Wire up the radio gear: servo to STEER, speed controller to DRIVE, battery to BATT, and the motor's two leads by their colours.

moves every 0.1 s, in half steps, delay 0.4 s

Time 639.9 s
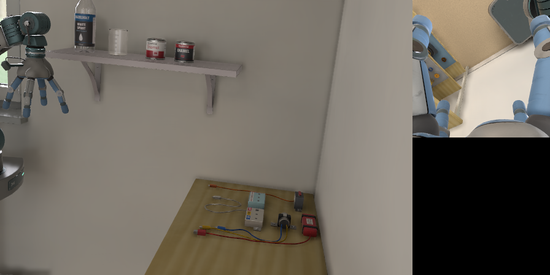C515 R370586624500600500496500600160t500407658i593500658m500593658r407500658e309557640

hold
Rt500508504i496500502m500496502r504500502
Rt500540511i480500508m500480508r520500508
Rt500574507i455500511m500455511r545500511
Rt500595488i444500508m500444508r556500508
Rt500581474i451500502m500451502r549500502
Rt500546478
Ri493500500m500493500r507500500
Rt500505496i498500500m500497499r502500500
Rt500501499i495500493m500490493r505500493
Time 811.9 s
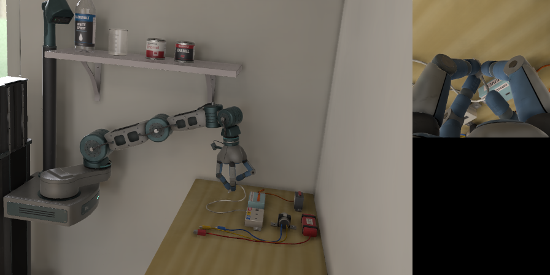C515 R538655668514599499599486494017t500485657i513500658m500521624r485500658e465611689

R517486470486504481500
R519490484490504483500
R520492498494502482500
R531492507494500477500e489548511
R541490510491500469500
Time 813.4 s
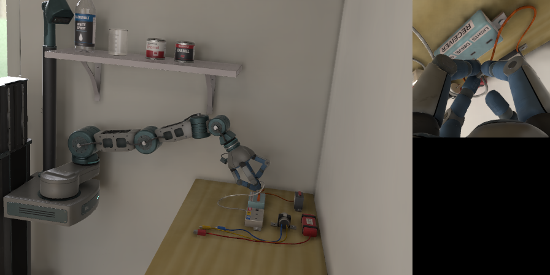C515 R562652665562576482577437498017t500485657i513500658m500521624r485500658e455625693

hold
hold
Rt500494500i498500499r505500499
Rt500491500i497500499r508500498
Rt500488499i495500498r511500496
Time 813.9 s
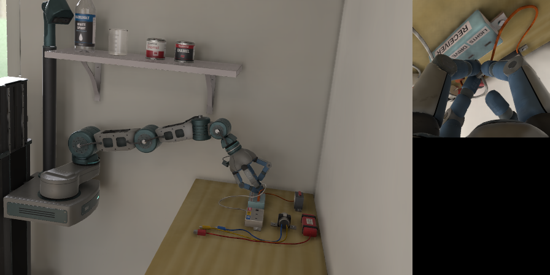C515 R563653665562576482577437498017t500485657i513500658m500521624r485500658e455623693

Rt500498500i492500497r514500494
Rt500503500i489500495r515500492
Rt500506501i485500493
hold
hold
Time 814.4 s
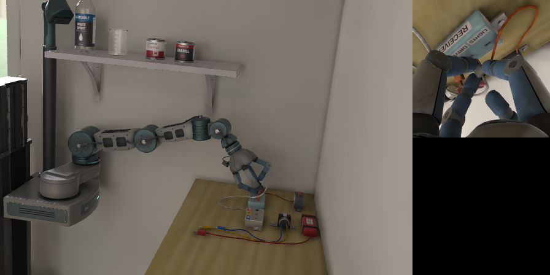C515 R563654665562576482577437498027t500475657i515500659m500521624r486500659e455623693

hold
Re496490500
Re490470501
Re488452501
Re490448501
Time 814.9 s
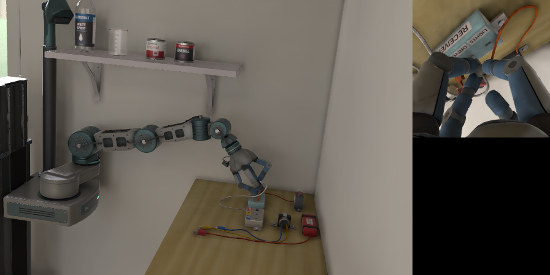C515 R563654665562576482577437498021t500481658i515500659m500521624r487500659e455623693

Re490450501
Re494446499
Re494450499
Re494456499
Re500452496
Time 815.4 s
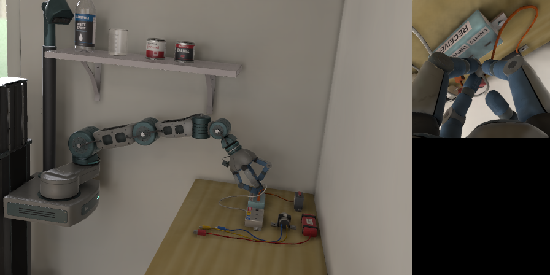C515 R563654665562576482577436498021t500481658i515500659m500521624r487500659e453613694

hold
hold
R498498500
hold
hold
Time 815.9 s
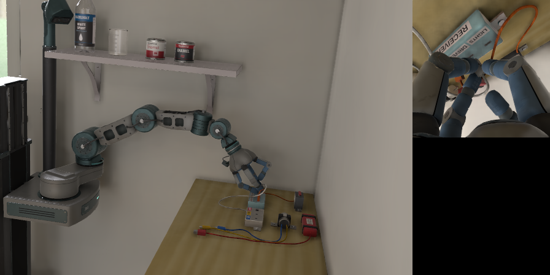C515 R563654665562576482577436498021t500481658i515500659m500521624r487500659e452601693

R498502500503500492500
R498504500507500485500
R496504498
R500506498
R502506500
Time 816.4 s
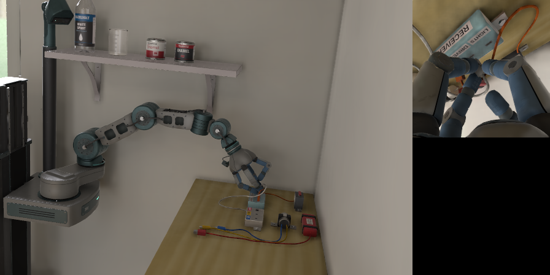C515 R563654664563576482577436498021t500481658i515500659m500521624r487500659e451601693

R500506500
hold
hold
R498506500502500498500
R498508500504500496500
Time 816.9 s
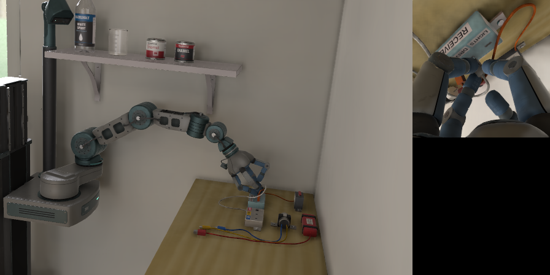C515 R562654664567572484573432496021t500481658i515500659m500521624r487500659e449601692

R498508498503500494500i495500498r502500498
R498510498504500496500i493500496
R498512498i490500494r504500496
Ri488500493r508500495
Ri487500493r511500494
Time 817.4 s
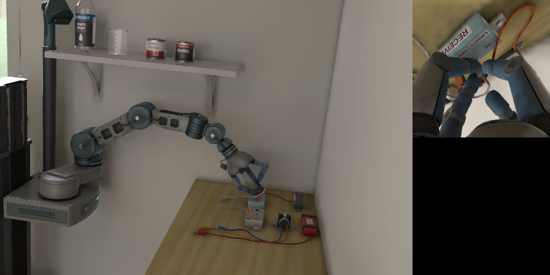C515 R562655664569571485571430495021t500481658i515500659m500521624r487500659e447601692

R500510500i487500493r514500494
hold
hold
R500508500501500508500
R502508500500500516500
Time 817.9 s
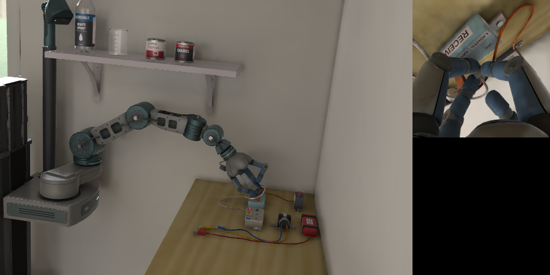C515 R562655664571569486570428495021t500481658i512500657m500521624r484500658e447601692

R504508500500500522500
R504510500500500520500
R502512500501500514500
R500514502
R500516500500500504500
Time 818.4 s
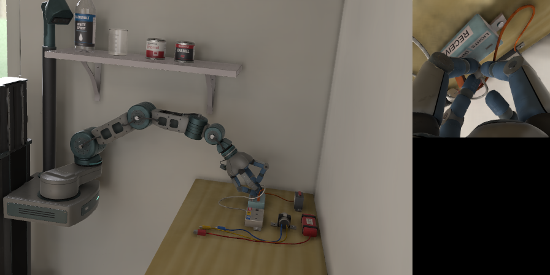C515 R562655664566574485574433495021t500481658i512500657m500521624r485500658e451601691

hold
R500516500
hold
hold
R498518500
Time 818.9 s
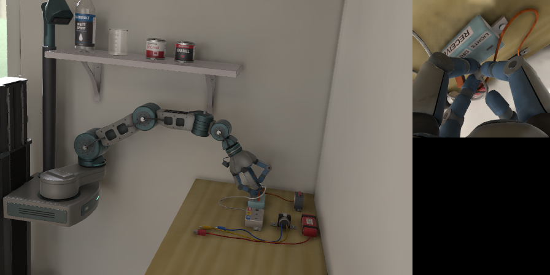C515 R563655664561578485578438495021t500481658i512500657m500521624r485500658e453601691

R498520500
R498522500
Ri499500501r507500498
Rr510500497
R500518498i498500501r510500498
